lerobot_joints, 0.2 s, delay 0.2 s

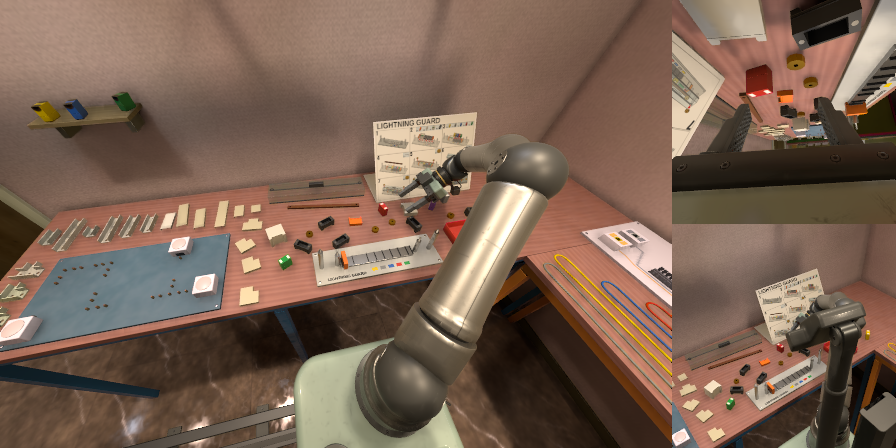R joints 50 46 18 80 26 82 -129, 529 -224 91, 5 72 -70, -100 8 1, 71. Torso joints 472. Base. Head -12 49. Camera 9 134 631, 65 -13 -75, -20 -98 0
{"j1.pos": 50.3, "j2.pos": 45.7, "j3.pos": 18.3, "j4.pos": 79.9, "j5.pos": 25.8, "j6.pos": 82.3, "j7.pos": -128.9, "grip.pos": 64, "t1.pos": 472.0, "forward.pos": 0.0, "left.pos": 0.0, "turn_left.pos": 0.0, "pan.pos": -11.5, "tilt.pos": 48.7}

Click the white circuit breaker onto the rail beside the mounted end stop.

{"j1.pos": 49.4, "j2.pos": 54.7, "j3.pos": 17.0, "j4.pos": 64.1, "j5.pos": 24.1, "j6.pos": 87.5, "j7.pos": -126.6, "grip.pos": 64, "t1.pos": 472.0, "forward.pos": 0.0, "left.pos": 0.0, "turn_left.pos": 0.0, "pan.pos": -11.5, "tilt.pos": 48.7}
